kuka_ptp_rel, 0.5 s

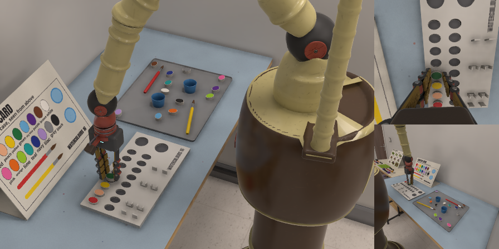R joints -13 40 41 80 0 19 114, 568 123 43, 0 0 -100, -98 18 0, 30. Torso joints 385. Base. Camera 63 1256 1284, 17 -74 -65, -97 -23 1

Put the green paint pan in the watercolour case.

PTP_REL {A1 0.02, A2 0.95, A3 0.07, A4 -0.67, A5 0.05, A6 -0.33, A7 -0.07}
GRIP(26.2)
